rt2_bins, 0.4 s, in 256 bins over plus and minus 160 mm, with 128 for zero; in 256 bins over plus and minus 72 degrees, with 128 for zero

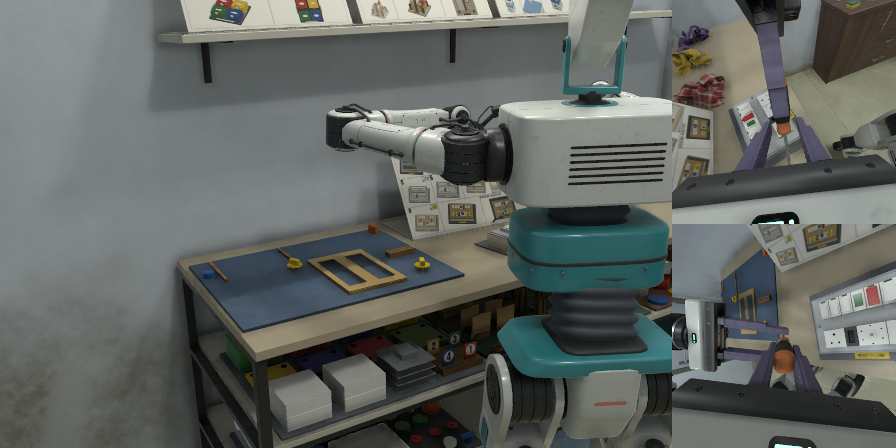R 445 -25 222, -11 66 -74, 13 -73 -67, 29. L 439 5 198, 12 -69 -71, -98 -17 0, 46. Base. Camera -1156 515 634, 95 -2 -31, -3 -100 -4

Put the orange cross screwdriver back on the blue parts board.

0 128 128 128 128 128 128 216 128 126 126 128 128 128 163 128 128 128
